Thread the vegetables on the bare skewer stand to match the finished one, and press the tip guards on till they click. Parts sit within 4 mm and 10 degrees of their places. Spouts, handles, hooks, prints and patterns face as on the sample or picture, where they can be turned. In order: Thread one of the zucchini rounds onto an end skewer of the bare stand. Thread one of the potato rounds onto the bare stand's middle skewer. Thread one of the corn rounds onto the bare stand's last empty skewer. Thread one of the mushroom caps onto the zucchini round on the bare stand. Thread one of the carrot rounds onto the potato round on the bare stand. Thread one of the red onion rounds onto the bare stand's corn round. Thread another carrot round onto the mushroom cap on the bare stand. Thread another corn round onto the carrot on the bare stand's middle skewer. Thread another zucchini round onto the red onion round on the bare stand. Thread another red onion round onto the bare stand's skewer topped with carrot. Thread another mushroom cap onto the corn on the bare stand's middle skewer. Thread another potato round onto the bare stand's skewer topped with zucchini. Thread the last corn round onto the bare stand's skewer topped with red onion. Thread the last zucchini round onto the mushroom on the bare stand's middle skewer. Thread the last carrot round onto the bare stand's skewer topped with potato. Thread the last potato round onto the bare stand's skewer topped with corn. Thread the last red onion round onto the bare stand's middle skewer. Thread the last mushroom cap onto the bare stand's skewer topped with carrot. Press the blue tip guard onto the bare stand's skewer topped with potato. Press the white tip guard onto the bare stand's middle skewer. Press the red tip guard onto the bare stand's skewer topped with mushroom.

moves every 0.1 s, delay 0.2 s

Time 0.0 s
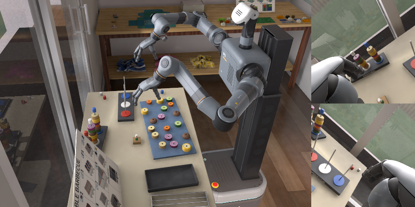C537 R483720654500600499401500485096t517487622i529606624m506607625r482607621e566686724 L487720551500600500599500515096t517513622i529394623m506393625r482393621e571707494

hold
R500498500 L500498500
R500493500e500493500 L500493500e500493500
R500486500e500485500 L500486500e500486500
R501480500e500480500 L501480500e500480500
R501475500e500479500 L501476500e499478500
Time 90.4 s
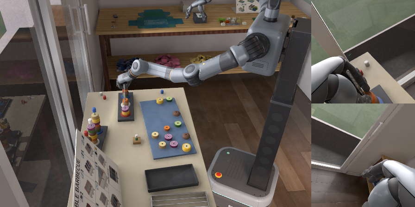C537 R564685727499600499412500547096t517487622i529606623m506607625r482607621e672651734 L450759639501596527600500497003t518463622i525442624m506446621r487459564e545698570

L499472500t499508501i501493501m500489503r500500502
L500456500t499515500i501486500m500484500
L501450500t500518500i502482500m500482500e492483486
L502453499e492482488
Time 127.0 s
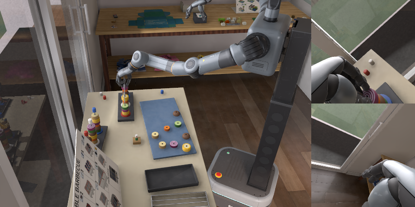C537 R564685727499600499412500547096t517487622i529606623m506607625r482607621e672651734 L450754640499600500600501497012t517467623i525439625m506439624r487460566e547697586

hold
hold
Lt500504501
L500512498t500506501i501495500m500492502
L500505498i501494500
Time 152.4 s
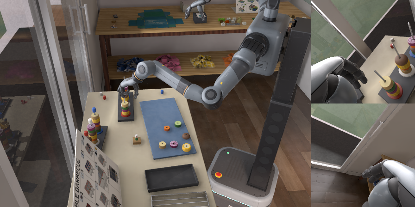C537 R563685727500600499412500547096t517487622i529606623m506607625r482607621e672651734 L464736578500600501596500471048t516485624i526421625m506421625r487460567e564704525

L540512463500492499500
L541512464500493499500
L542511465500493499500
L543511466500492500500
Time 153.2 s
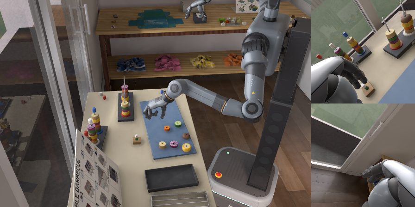C537 R563685727500600499412500547096t517487622i529606623m506607625r482607621e672651734 L500745546499600501600501494048t516486624i526421625m506421625r487460567e606707505

L545517472500492499500
L545518474500493500500
L544520476500493500500
L537522479500494499500
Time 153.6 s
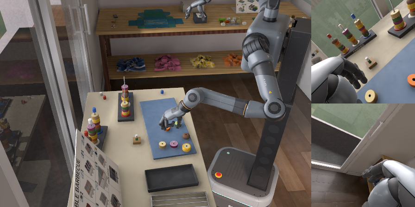C537 R563685727500600499412500547096t517487622i529606623m506607625r482607621e672651734 L519752533500600501600500506048t516486624i526421625m506421625r487460567e629704505

L528523484500496499500
L516521491
L506516497500499500500
L501509500
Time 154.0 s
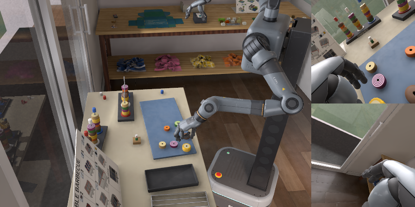C537 R563685728500600499412500547096t517487622i529606623m506607625r482607621e672651734 L535761523500600501599500514048t516486624i526421625m506421625r487460567e647701511

hold
hold
hold
L499508499
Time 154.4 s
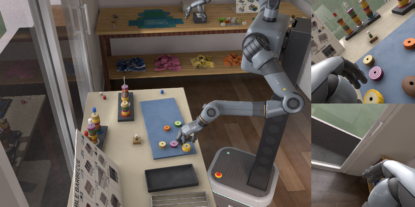C537 R563685728500600499412500547096t517487622i529606623m506607625r482607621e672651734 L536765523500600501599500515048t516486624i526421625m506421625r487460567e649702513

L498517498
L499520499
L500519500t500496500i500503500m500503500
L500514500t500494500i500505500m500505500
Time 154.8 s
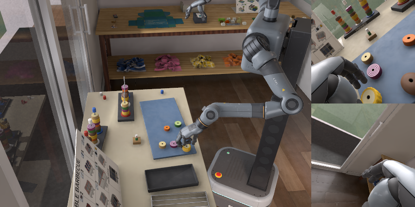C537 R563685728500600499412500547096t517487622i529606623m506607625r482607621e672651734 L536770522500600501599500515048t516486624i526421625m506421625r487460567e648704514

L500509500m500505500
L500505500t500495500i500505500m500505500
Lt500501500i500505500m500501500
Lt501500500i500501500
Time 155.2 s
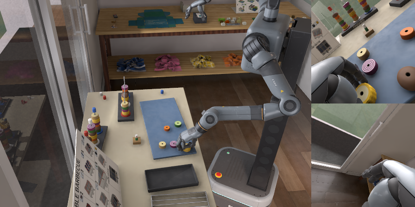C537 R563685728500600499412500547096t517487622i529606623m506607625r482607621e672651734 L536775522500600501599500515039t517481624i526425625m506426625r487460567e647707516

Lt501495499m500502499r500500499
Lt501492499i500501500m500503499r500500497
hold
L500499499i500503499m500504499r500500497
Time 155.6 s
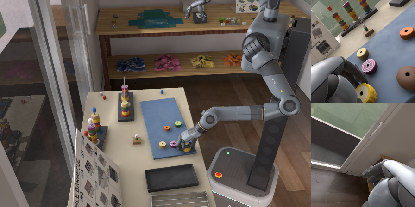C537 R563685728500600499412500547096t517487622i529606623m506607625r482607621e672651734 L536775522500600501599500515038t517481623i526427625m506426624r487460566e647707516

L500491500t500494499r500500497
L498481502i500503499r500500497
L490469509r500500497e493492488
L481462518500501499500e482497486
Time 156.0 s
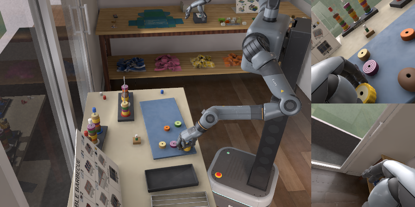C537 R563685727500600499412500547096t517487622i529606623m506607625r482607621e672651734 L536773522500600501599500515036t517480623i526427624m506427624r487460562e647706515

L472464527r500499498e471506488
L466470532500502500500
L464475534
L463477535500502500500r500499499
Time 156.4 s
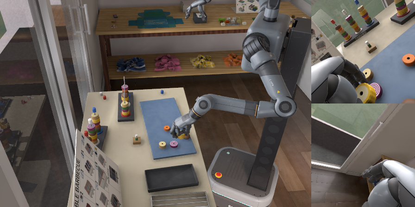C537 R563685727499600499412500547096t517487622i529606623m506607625r482607621e672651734 L527758531500600501599499514036t517480623i526427624m506427624r487459559e640706511

L464479537500503500500
L464480538
L464481539500502500500
L464483539500502500500
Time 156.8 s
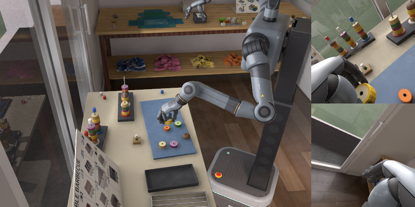C537 R563685727500600499412500547096t517487622i529606623m506607625r482607621e672651734 L511749547501600501599499510036t517480623i526427624m506427624r487458558e619712510

L465484540500502500500
L466484541500502501500
L467485542500502501500e451499521
L467486543500502500500
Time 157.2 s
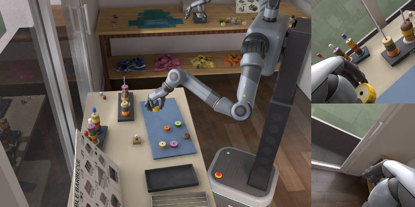C537 R563685728500600499412500547096t517487622i529606623m506607625r482607621e672651734 L496741565501600500600499508036t517480623i526427624m506427624r487458558e595716516

L467486543501502500500
L467487543501502501500
L468488544500502501500
L469489545500502501500
